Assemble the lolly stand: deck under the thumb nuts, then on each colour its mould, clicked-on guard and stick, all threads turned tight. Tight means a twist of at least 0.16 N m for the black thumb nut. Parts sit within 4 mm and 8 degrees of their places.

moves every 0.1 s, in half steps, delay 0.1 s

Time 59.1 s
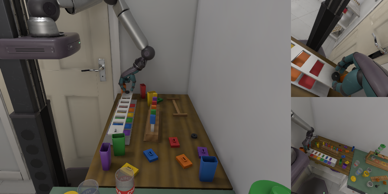C525 R476602499500600501400500507029t515525624i523569626m507569625r490540566l479539560e456480520

hold
Re506496493
Re521480472
R497500497e537470451
Re544464438
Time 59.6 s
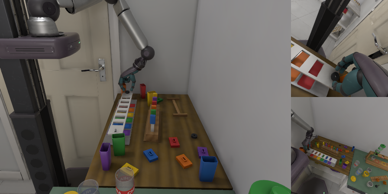C525 R475603500500600500400500507029t515525624i523569626m507569625r490540566l479539560e457479519

Re545468433
Re540468433
Re535480441
hold
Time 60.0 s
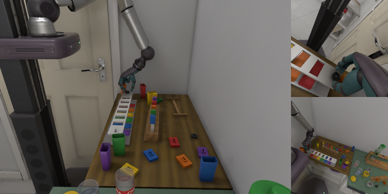C525 R475603499500600501400500507029t515525624i523569626m507569625r490540566l479539560e464473507

R499498498
hold
hold
hold
R499498498502498499500
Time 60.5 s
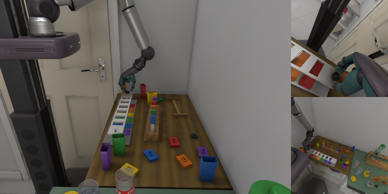C525 R476603499500600501400500508029t515525624i523569626m507569625r490540566l479539560e467471503

R497498499502496499500
hold
hold
Re497504508
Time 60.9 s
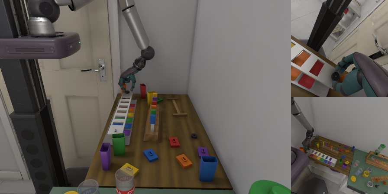C525 R476603499500600501400500506029t515525624i523569626m507569625r490540566l479539560e467471503

hold
hold
hold
hold
Re508498486
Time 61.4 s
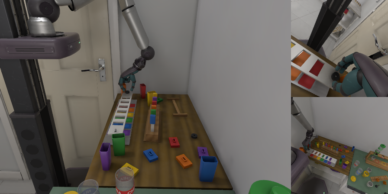C525 R476603499500600501400500506029t515525624i523569626m507569625r490540566l479539560e466471504

Re516494470
Re520494464
hold
hold
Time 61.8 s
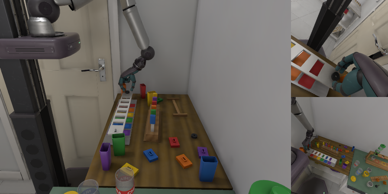C525 R476602499500600501400500506029t515525624i523569626m507569625r490540566l479539560e468470500

hold
R496500500498490501500e490506519
R494500500498482501500e479508538
R494498502497480499500
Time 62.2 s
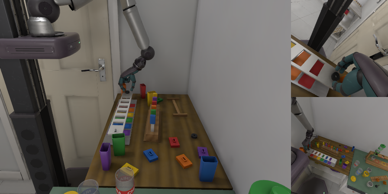C525 R475603499500600501400500501029t515525624i523569626m507569625r490540566l479539560e467471501

R496500501499484498500e481508533
R497508499e489516526
R497518497e494524522
R499520496e497526519
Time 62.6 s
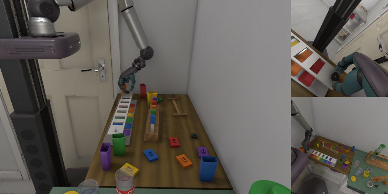C525 R475604500500600500400500494029t515525624i523569626m507569625r490540566l479539560e465473507

R497518499t500505500i500494500m500495500e496522517
Re496514512
Rt500505500i500494500m500495500
Rt499500500i500498500m500499500
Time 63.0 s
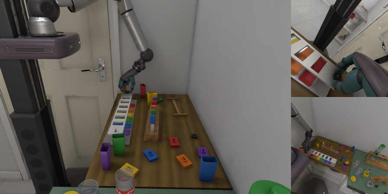C525 R475606500500600500400500494022t515528624i524565626m506564625r490540566l479539560e464476509

Rt500508498i499495498m500497498r500500499l500500499
Rt501516495i499491497m499493497r500500497l500500497
Rt502522493i499489496m499491496
R499500498t502520493r500500497l501500497
R499500496500502500500t503520493i498488496r500500497l501501497
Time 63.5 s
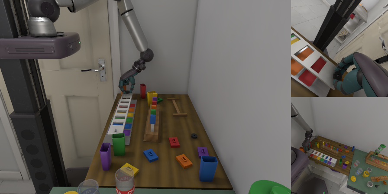C525 R475606500500600500400500494018t515530624i524563625m506563625r490540564l479539557e464476509

R499500496500508500500m500491497r500500497
R499500496500522500500r500500497l500500498
R497500497502556499500r500500497l500500498
R497500497502594499500
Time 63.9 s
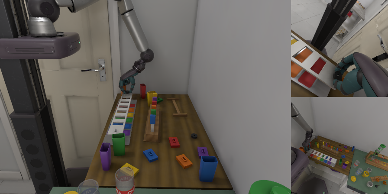C525 R475606500500600500400500502017t514530624i524563625m506563625r490540560l479539554e465476508

R497500497502618499500
R497500497500626500500m500492497r500501498l500501498
R497500497500628500500
R497500497503628501500
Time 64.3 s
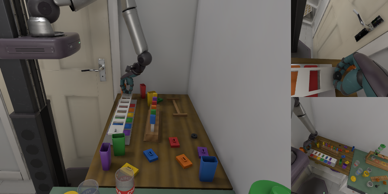C525 R475606500500600500432500573017t514530624i524562625m506562625r490541557l479540552e472471493

R497500497502624499500r499501499l500501499
R495500498502618499500e526482391
R493500498500612500500t505521494r499502499
R493498498501608502500
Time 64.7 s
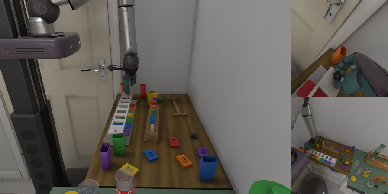C525 R475606500501600500491500600017t514530624i524562625m507562625r490541556l478541551e476468479

R492500501501606502500e502508510
R492500501501608502500e484516586
R494500500500612500500e473518618
R496500500499618498500t507522493i498490497
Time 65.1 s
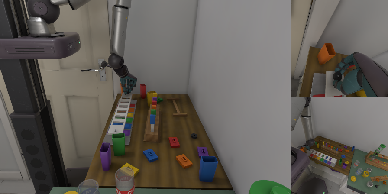C525 R475606500499600501562500578018t513530624i524561625m507563625r490543556l478541551e475469483

R496500500499622498500
R496500500497622499500e465508580
R496500501497620499500e454500587
R494500502499588498500
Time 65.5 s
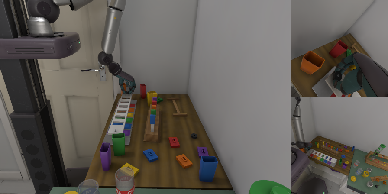C525 R475606499500600501597500524018t515530624i524562625m507563625r490543556l478541551e471470494

R494500502500548500500
hold
hold
hold
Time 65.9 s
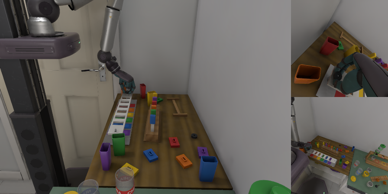C525 R474606500500600500600500494017t515531624i524562626m507563625r490543556l478541551e467470501

hold
R496500501500498500500t504518494i498490497
R496500501500494500500t502508498i499495499m500496499
R496500500500486500500t500499500i500501500m500501500
R497500499500474500500t500497500i500503500m500503500
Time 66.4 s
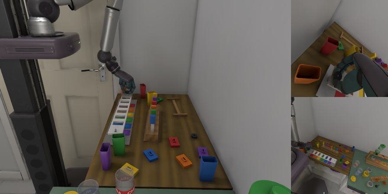C525 R474606500500600500600500495018t515530624i523563626m507563626r490543556l478541551e467470501

R499500498500442500500t500496500i500504500m500504500
R499500498500410500500t500495500i500505500m500505500r500498502l500499502
R499500496502388499500i500505500r500498506l500498505
R496500495502382499500m500502500r500500505l500499504e530498439
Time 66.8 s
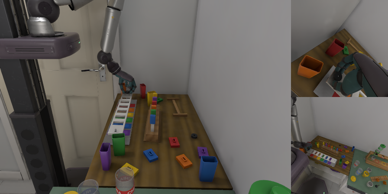C525 R475606500500600500594500534028t515525624i523568626m507569626r490541557l478541552e471470495

R497500497502380499500r500500503l501498503
R497500497500380500500i500499500r500500502l501499504
R498500494500378500500r500500502e512490454
R501500491500378500500r500500502
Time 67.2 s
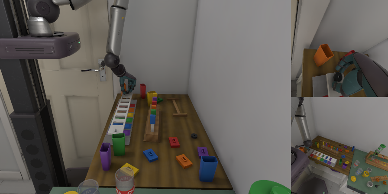C525 R474606500500600500555500584031t516524624i523570626m507569625r490541562l478539556e474469487

R503500492500378500500m500499500r500500502e497504510
R503500492500376500500r500500502l500500501
R500500496500374500500
R501500497500374500500r500499501
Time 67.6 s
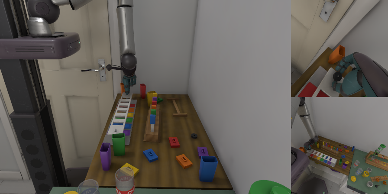C525 R475606500500600501482499598030t516524624i523569626m507569625r490541565l478539559e474469487

R501500497500374500500r500499501
R501500497497374499500t499500500
R500500500497374499500
R500500500497374499500t499500500
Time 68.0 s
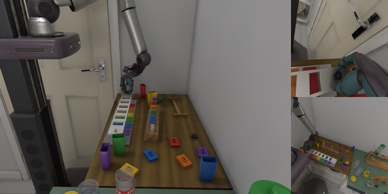C525 R475606499500600501418500558030t515524624i523569626m507569625r490540566l478539559e469474500

R500500500500400500500
R500500500500442500500t500501500i501498500m500498500
Rt500505500i500494500m500495500
Rm500495500
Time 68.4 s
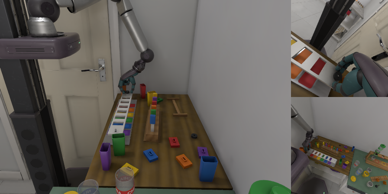C525 R475606499500600500400500498028t515525624i524568626m507568625r490540566l478539559e462477512

Rt500505500i500494500m500494500
Rt500504500m500500499
Rt500504499i500497499m500497499
Rt501512496i499494497m499494497r500501498l501501498
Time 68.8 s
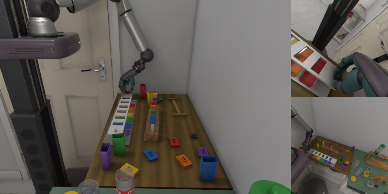C525 R475606499500600500400500497020t515529624i524564626m507565626r490540566l478539559e462477512

Rt502519494i498490496m499489496r500500497
Rt502520493i498489496m499489495r500500497l501501497
Ri498489497m500489496r500500497
Rr500500497l501500498
R499500498500504500500t501518494r500500497l500500498
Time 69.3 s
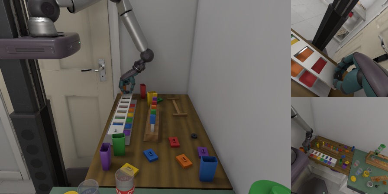C525 R475606499500600500400500497017t516531624i524563625m506564625r490540562l479540556e462477512

R499500498500512500500r500500497l500500498
R499500498500540500500
R497500499502576499500r500501497l500501498
R497500499502604499500
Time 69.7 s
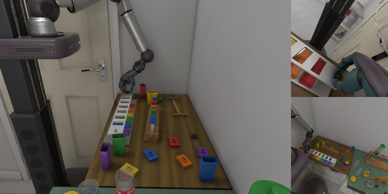C525 R475606499500600500400500506017t516531624i524562625m507564625r490540559l479540554e463477510

R497500499502616499500
R497500499500620500500t501519494r500501499l500501498
R499500498500620500500
R499500498502620499500
